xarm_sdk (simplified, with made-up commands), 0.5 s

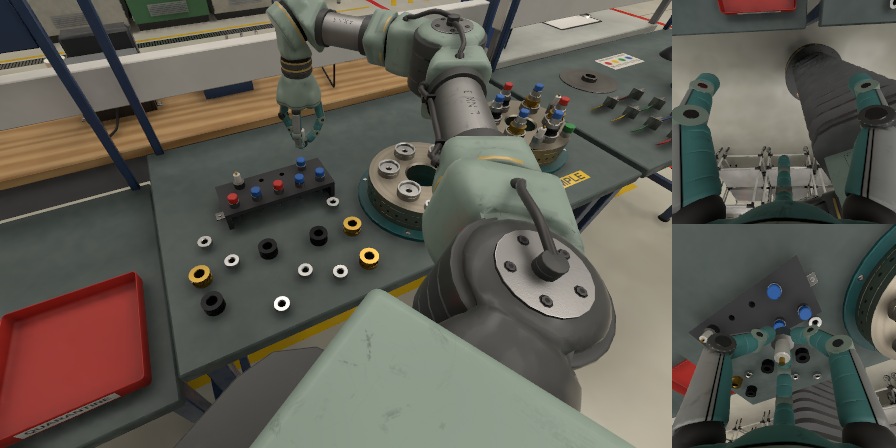R 516 -526 162, 1 0 -100, -100 -2 -1, 20, tips 0 -19 145, 14 8 146, -15 9 146. L 355 126 365, 0 0 -100, 0 -100 0, 142, tips 0 82 147, 71 -41 147, -71 -41 147. Base. Head -53 49. Camera 73 -65 588, 39 -53 -75, -80 -60 0
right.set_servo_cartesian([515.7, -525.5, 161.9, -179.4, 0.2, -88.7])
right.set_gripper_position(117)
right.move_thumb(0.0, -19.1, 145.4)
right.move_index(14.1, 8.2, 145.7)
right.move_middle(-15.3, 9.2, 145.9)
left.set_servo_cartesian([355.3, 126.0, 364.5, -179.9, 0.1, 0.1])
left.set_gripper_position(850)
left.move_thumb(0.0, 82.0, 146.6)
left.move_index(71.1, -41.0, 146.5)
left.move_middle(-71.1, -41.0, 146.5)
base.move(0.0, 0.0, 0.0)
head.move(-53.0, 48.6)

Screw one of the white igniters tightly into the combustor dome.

right.set_servo_cartesian([415.0, -616.6, 186.4, -179.6, 0.0, -65.5])
right.set_gripper_position(27)
right.move_thumb(0.0, 0.3, 134.7)
right.move_index(-10.5, -6.2, 128.5)
right.move_middle(9.8, -5.7, 128.8)
left.set_servo_cartesian([355.3, 126.2, 364.5, -179.9, 0.2, 0.1])
